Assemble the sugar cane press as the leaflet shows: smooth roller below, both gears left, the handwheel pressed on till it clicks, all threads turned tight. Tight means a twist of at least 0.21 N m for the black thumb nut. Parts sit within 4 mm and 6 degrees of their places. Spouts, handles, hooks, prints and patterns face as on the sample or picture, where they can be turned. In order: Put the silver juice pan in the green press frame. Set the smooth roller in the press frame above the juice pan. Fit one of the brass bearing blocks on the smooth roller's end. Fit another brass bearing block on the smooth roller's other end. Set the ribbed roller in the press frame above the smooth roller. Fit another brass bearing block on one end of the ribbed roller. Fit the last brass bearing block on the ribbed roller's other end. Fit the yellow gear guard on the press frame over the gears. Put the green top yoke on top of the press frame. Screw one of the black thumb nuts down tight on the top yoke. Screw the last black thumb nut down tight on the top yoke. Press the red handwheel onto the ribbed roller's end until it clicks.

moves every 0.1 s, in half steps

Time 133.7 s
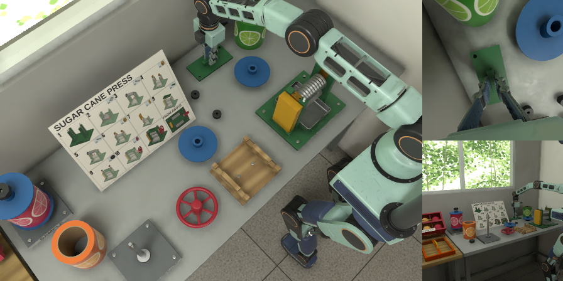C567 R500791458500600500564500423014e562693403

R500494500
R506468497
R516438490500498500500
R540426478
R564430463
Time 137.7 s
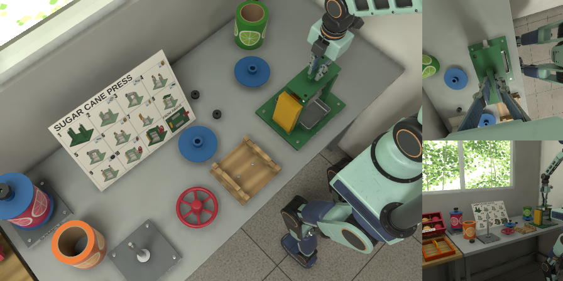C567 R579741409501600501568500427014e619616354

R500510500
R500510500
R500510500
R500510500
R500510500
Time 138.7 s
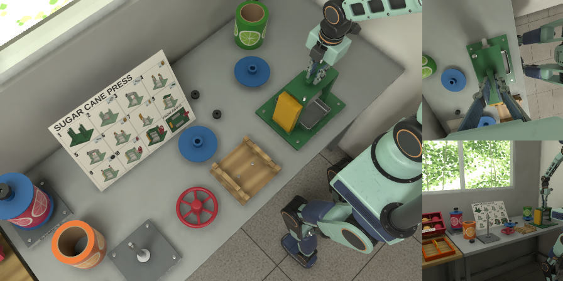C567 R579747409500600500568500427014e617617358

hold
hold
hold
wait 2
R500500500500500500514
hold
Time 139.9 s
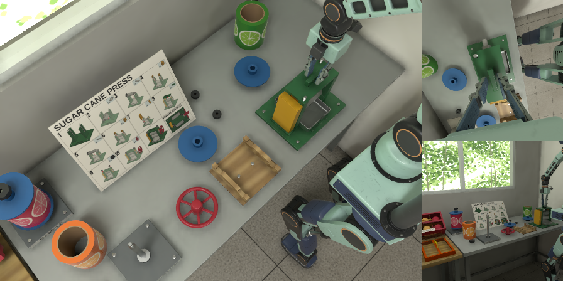C567 R579745409500600501568500427028e618617356

R480430503500506500500
R455438508500508500519
R431478512499508499500
R415522513499508499500
R405548514500508500500
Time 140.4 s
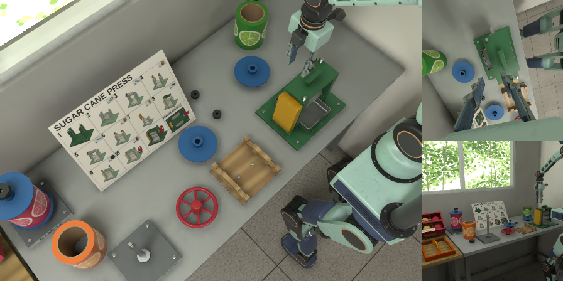C567 R563736412501600500562500422047e615617357

R405552514500506500500
R408552511501506501500
R409552513500508503500
R408552514500508503500
R408552514501506501500
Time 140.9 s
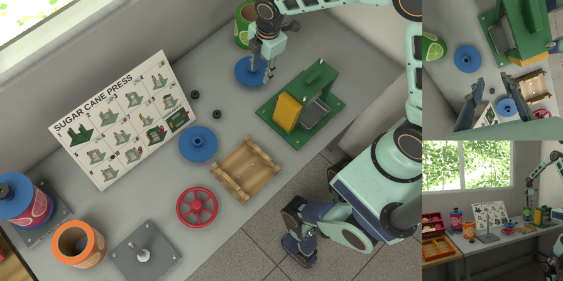C567 R537751415501600500557499418047e596627374

R408552511501506501500
R409550513501506501500
R411550514501506504500
R408552514501508504500
R408550514501508501500
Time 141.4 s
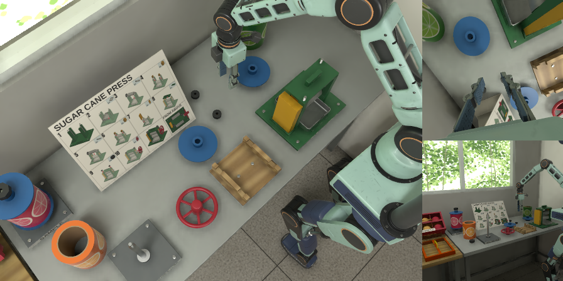C567 R512765419501600500551499414047e576643383

R409550513501506501500
R409552516500506503500
R409552516500506503500
R426554513501506501500
R443556508503506503500
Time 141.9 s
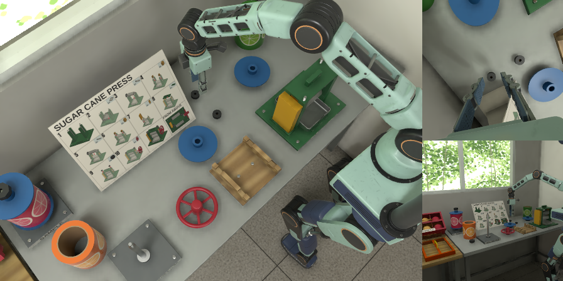C567 R489779422501600499546499411047e559667387

R469538505
R489514503
hold
hold
R503522497500506500500
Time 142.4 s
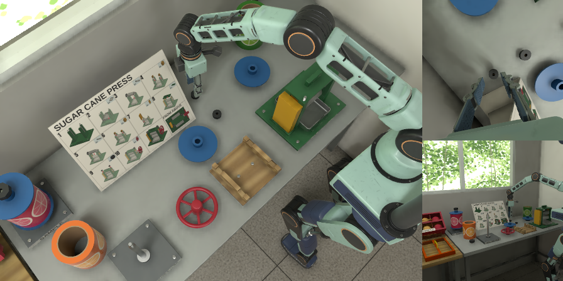C567 R487782423500600500545500411047e556673387

R504544496500508500500
R503550497500506500500
R500538500
R500524500
R500512500
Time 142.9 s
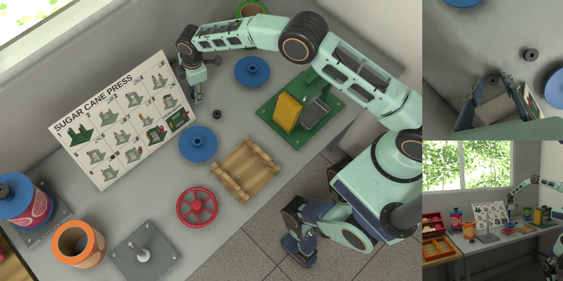C567 R487793422500600500541500409047e554678388

R500504500
hold
R500500500500500500474
hold
hold
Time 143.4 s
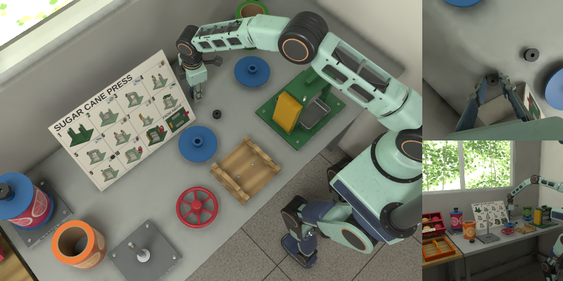C567 R487793422500600500541500409033e554679388

hold
hold
hold
hold
Re490500487
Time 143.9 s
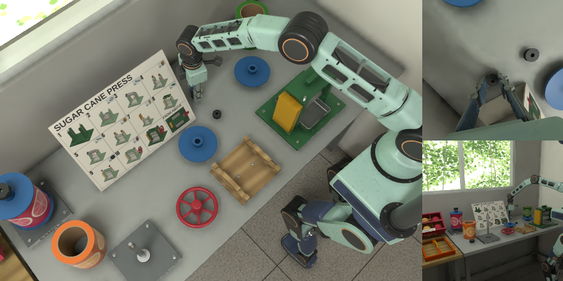C567 R487793422500600500541500409029e554679388

R500502500e483500474
Re479502467
Re481502466
Re484502469
R504486499501498499500e488492473
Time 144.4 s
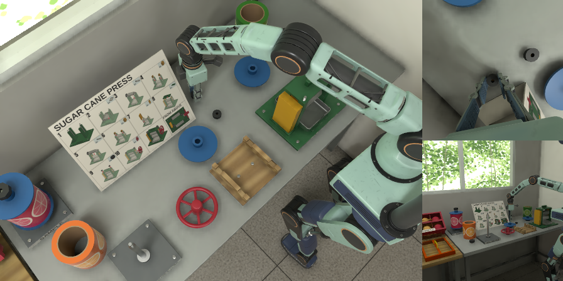C567 R487793422500600500542500409029e550679380

R509458497500492500500e503466480
R524434490500484500500
R553434480500478500500
R574440470499474499500
R581442469499472499500
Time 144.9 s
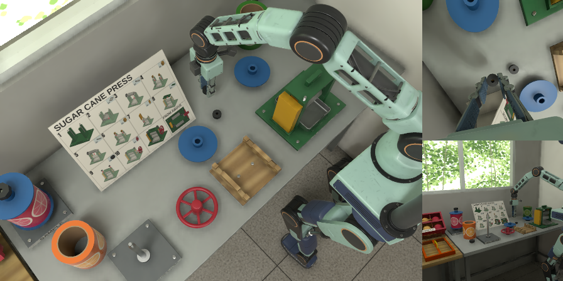C567 R500777417499600500558501418029e557660375

R580444467499472499500
R581446466500474497500
R580446467500474497500
R580444467499474499500
R581444469497474497500
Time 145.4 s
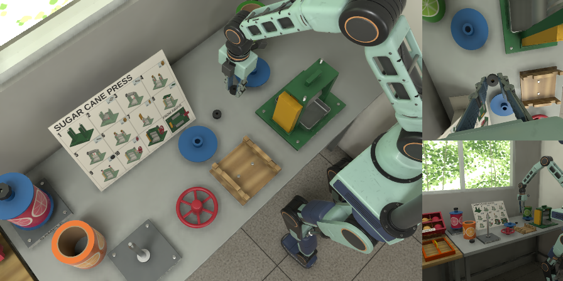C567 R522762408499600500576501435029e575637369

R581446469499472499500
R580446467499472499500
R581444469500474497500
R580444467500474497500
R580444467499474499500
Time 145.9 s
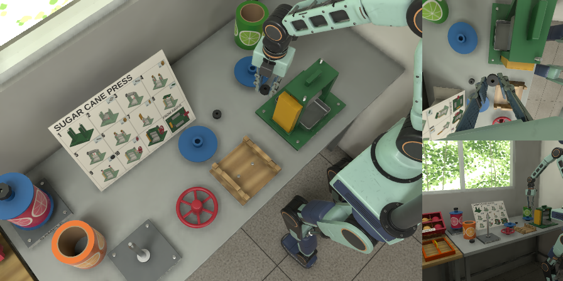C567 R544747399499600501590501457029e597622360

R581444469497472497500
R580446470497474497500
R578450469500472497500
R578458469500470497500
R567484474499470499500
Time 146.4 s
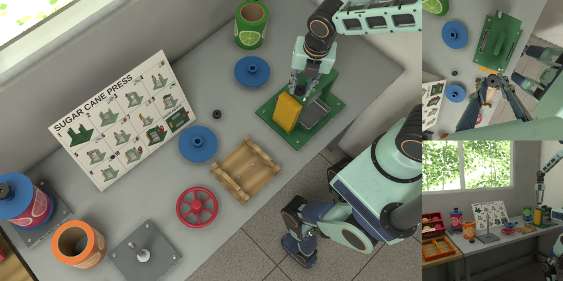C567 R566734390499600501599501483029e622615345

R543526484499472499500
R521542493499478499500
R507526499499490499500
hold
hold
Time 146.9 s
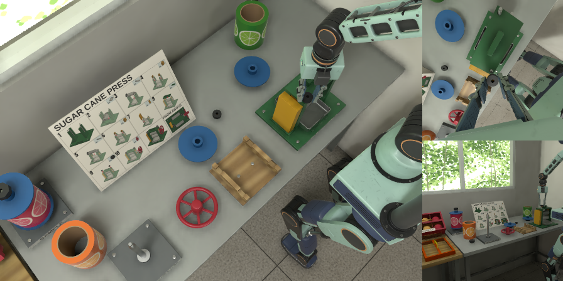C567 R571741388500600499600500496029e623615345

R500498500
R500500503
R500500506503500500500
R500502511
R500502511
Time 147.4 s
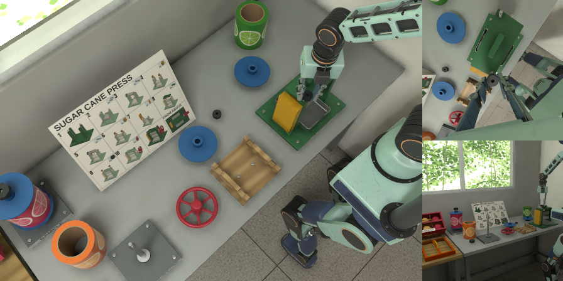C567 R571741389500600501600500496029e623615345

R500502511
R501500510501500501500
R500502508
R501508504
R500512503
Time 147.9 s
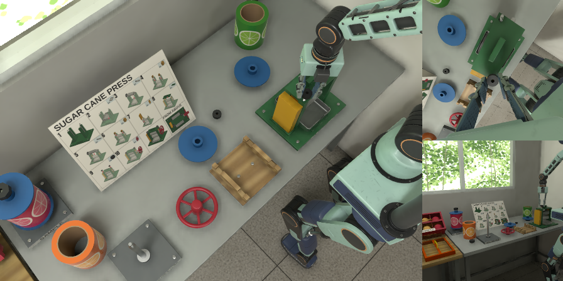C567 R571742392499600501600501496029e621615346

R500512500
R500510500
R500510500
R500510500
R500510500
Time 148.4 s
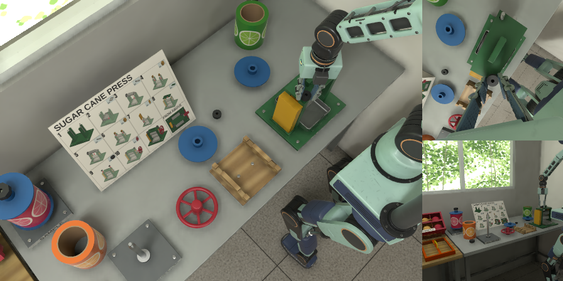C567 R571745392499600501600501496029e619616348

R500508500
R500504500
hold
hold
R500500500
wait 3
R500502500500546500504
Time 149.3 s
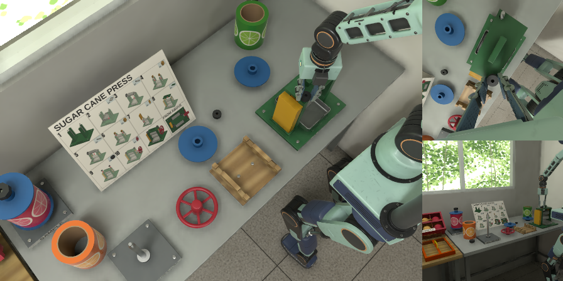C567 R571745392499600501600501496029e619616348

R500504500500592500500
R500504500500608500500
R500504500501608501500
R500504500500608503500
R500504500500610503500
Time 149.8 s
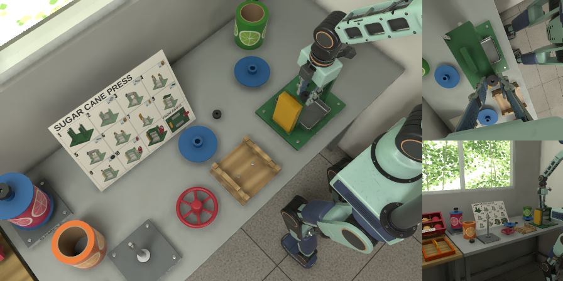C567 R571746392500600501545501411029e618616348

R500504500501612501500
R500504500501610501500
R500504500501610501500
R500504500503610503500
R500504500503612503500
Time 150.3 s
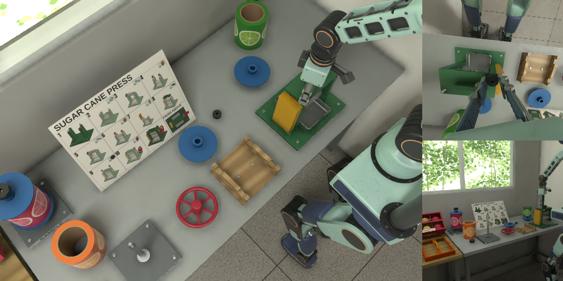C567 R571746392499600501447500415029e618616348

R499504501501612501500
R499504501501610501500
R499504501501610501500
R499504501501612501500
R499504501500610500500
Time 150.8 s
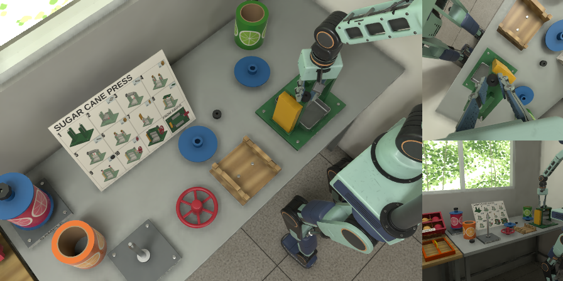C567 R571746392499600501400499504029e619616348

R499504501500610500500
R500504500501610501500
R500504500501610501500
R500504500501610501500
R500504500501610501500
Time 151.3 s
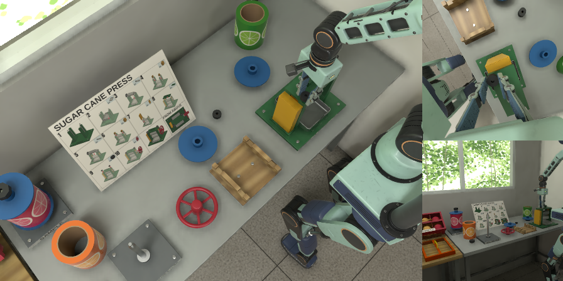C567 R571746392500600501443499582029e618616348

R500504500501610501500
R500504500501610501500
R500504500501602501500
R500504500501564501500
hold
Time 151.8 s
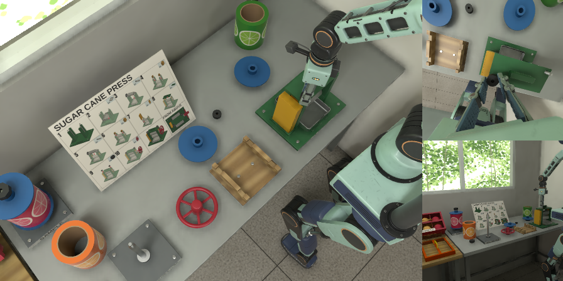C567 R571746392500600500529500596029e618616348

hold
hold
R500500500500500500500
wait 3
R500500500500500500511
hold
hold
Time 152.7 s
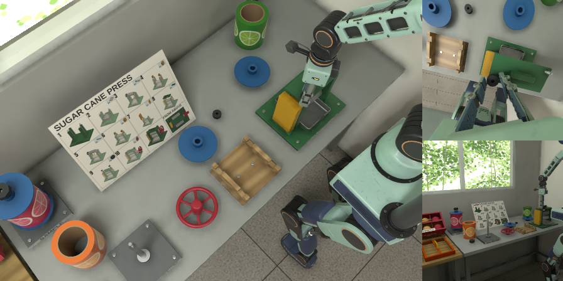C567 R571746392500600500529500596037e618616348

hold
R500500500501484501500
R500502500503444500500
R500504500501410499500
R500502500500396500500
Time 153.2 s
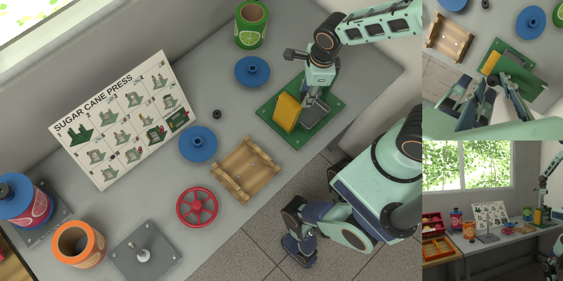C567 R571746392500600502491498600040e618616348

R499500501500394500500
R500500500500392500500
R500500500499394499500
R500500500500396497500
R500500500501394499500
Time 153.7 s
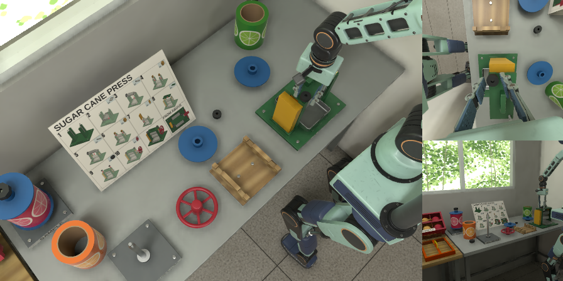C567 R571746392500600501411499546040e618616348

R500500500500394500500
R500498500499394499500
R499500501499396499500
R500500500500396500500
R500500500500394500500
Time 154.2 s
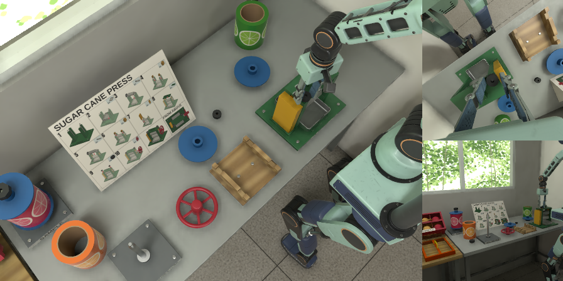C567 R571746392499600501414500449040e618616348

R500500500501394499500
R500500500501394499500
R500500500499396499500
R500500500499396499500
R500500500501394499500
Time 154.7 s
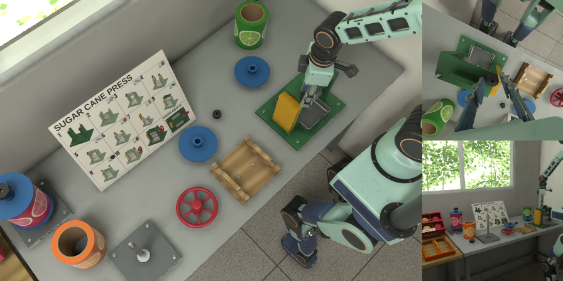C567 R571746392499600501497501400040e618616349

R500500500501394499500
R500500500500392500500
R500500500499394499500
R500500500500394497500
R500500500501394499500
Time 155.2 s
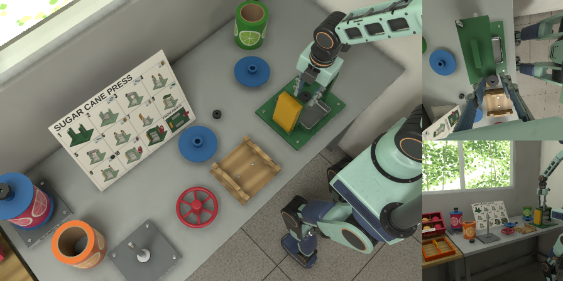C567 R571746392500600501583501444040e618616349

R500500500500396500500
R500498500500396500500
R500498500500412500500
R500500500500452500500
R500500500500486500500
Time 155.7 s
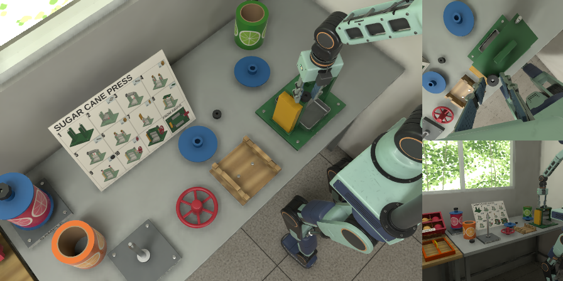C567 R571746392499600501598501521040e619616348

hold
R500500500500500500484
hold
hold
hold
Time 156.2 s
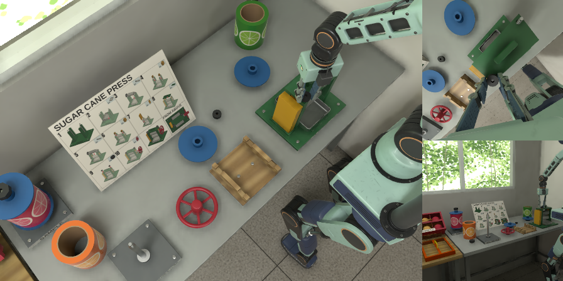C567 R571746392499600501597500522030e619616348

hold
hold
R500500500500518500493
R500500500500558500504
R500500500500592500500
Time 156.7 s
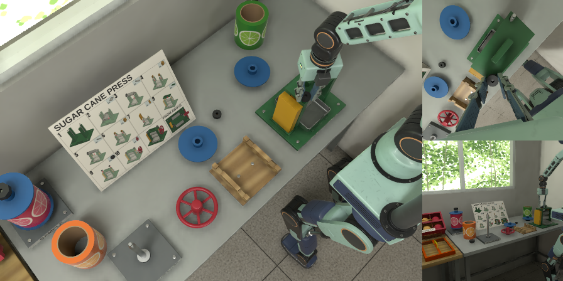C567 R571746392499600501600501503029e619616348

R500500500500604500500
R500500500500606500500
R500500500500606503500
R500500500500606503500
R500500500501606501500
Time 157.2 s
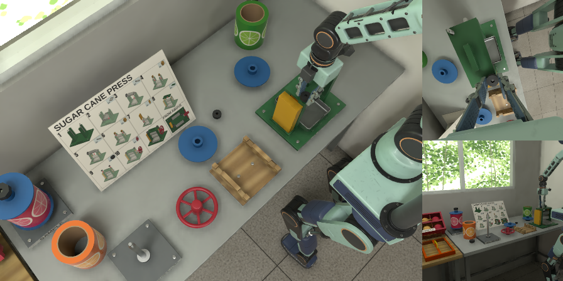C567 R571746392500600501556501417029e619616349

R500500500501606501500
R500500500501606501500
R500500500501606501500
R500500500501606501500
R500500500501606501500
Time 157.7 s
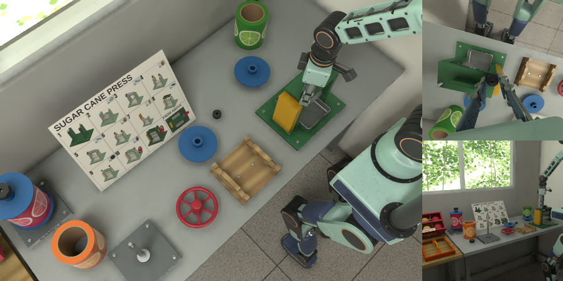C567 R571746392500600501460501408029e618616349

R500500500501606501500
R500500500501606501500
R499500501501606501500
R499500501501604501500
R499500501501606501500
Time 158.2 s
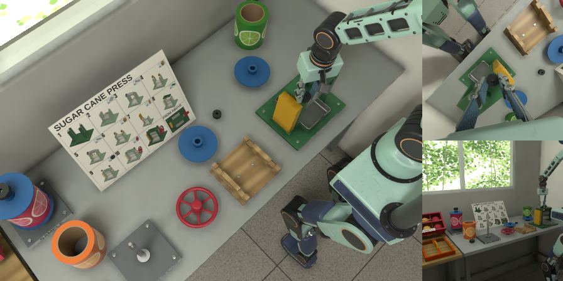C567 R571746392500600501401500485029e618616348

R500500500501606501500
R500500500501606501500
R500500500501606501500
R500500500501606501500
R500500500501606501500
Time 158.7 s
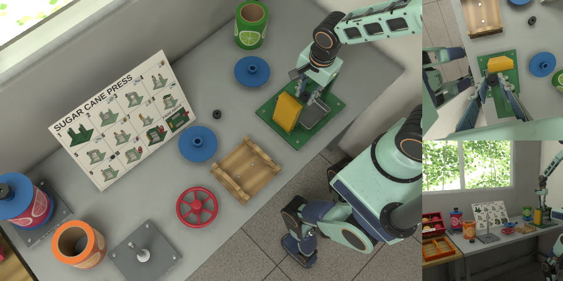C567 R571746392500600501434500575029e618616349

R500500500503606503500
R500500500503606503500
R500500500501606501500
R500500500503590500500
R500500500503548500500
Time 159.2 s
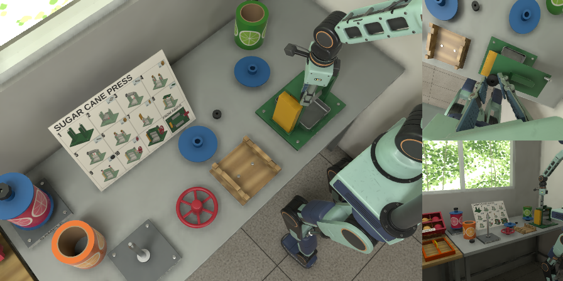C567 R571746392499600501524500597029e618616349

R500500500503512500500
hold
hold
R500500500501500499511
hold
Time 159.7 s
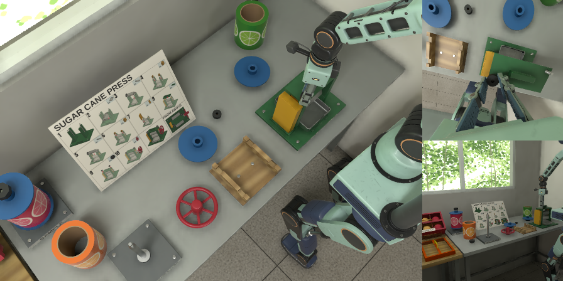C567 R571746392499600501530499595032e618616349

hold
hold
R500500500500484500500
R500500500500442500500
R500500500500408500500
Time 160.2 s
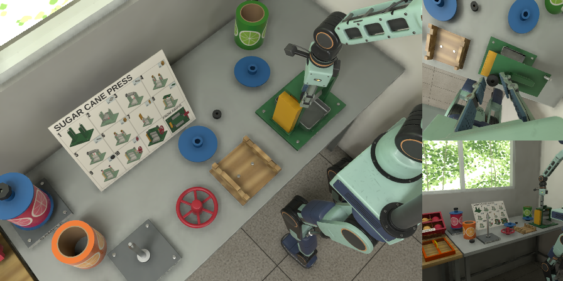C567 R571746392500600501519499598040e618616348

R500500500500398500500
R499500501500394500500
R500500500501394499500
R500500500501394499500
R500500500499394499500
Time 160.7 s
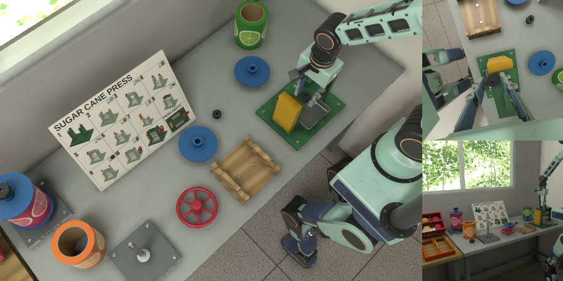C567 R571746392499600502422498563040e619616348

R500500500499392499500
R500500500500394500500
R500500500501396499500
R500500500500394497500
R500500500499394499500
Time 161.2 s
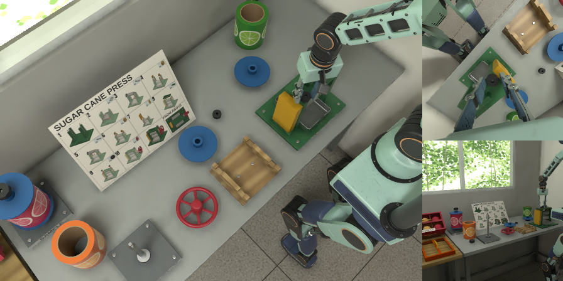C567 R571746392500600502405500468040e618616349

R500500500500394500500
R500500500500394500500
R500500500500394497500
R499500501500394497500
R500500500500394500500
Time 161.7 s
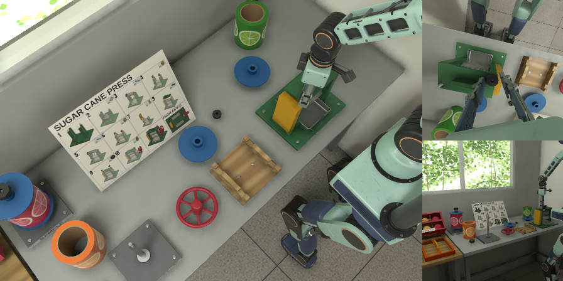C567 R571746392500600501467501406040e618616349

R500500500500394500500
R500500500500396500500
R500500500499394499500
R500500500500394497500
R500500500501394499500
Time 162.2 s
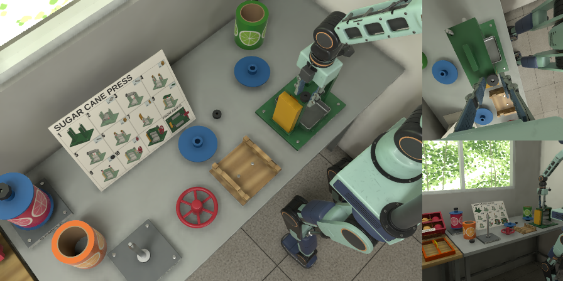C567 R571746392500600501570501429040e618616349

R500500500500394500500
R500500500500394500500
R500500500500396500500
R500500500500412500500
R501500501500452500500
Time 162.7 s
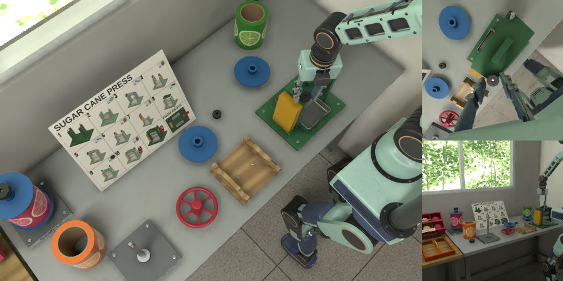C567 R571746392499600501600501509040e619616349

R500500500500486500500
R500500500
R500500500500500500484
hold
hold
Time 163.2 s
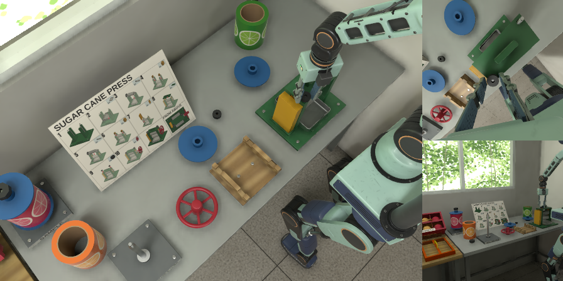C567 R571746392499600501597501523032e619616349

hold
hold
R500500500500502500492
R500500500500518500500
R500500500500558500500
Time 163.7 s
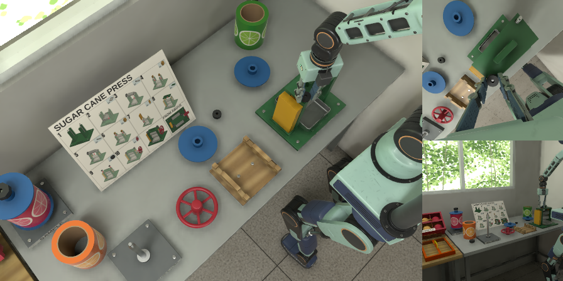C567 R571746392499600501599501517030e619616349

R500500500500592500500
R499500499500604500500
R499500499500604500500
R500500500501606501500
R500500500501606501500
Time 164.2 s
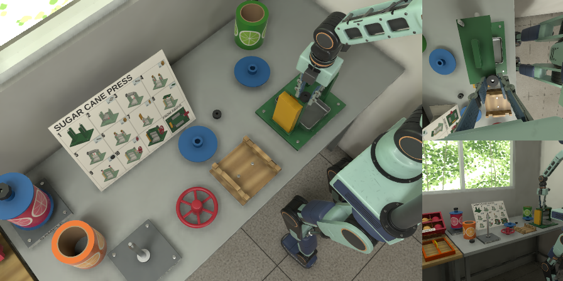C567 R571746392500600501578501438030e618616349

R499500499501606501500
R499500499501606501500
R499500501501606501500
R499500501501606501500
R499500501503606503500
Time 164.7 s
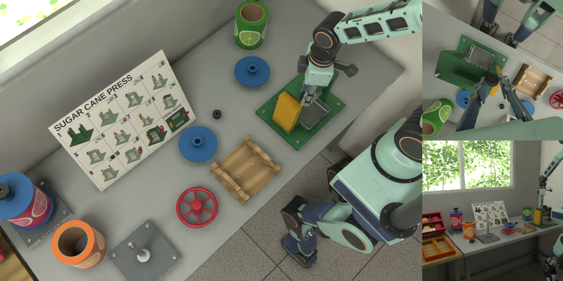C567 R571746392500600501489501401030e618616349

R499500501503604503500
R499500501501606501500
R499500501501606501500
R499500501501606501500
R499500501501606501500
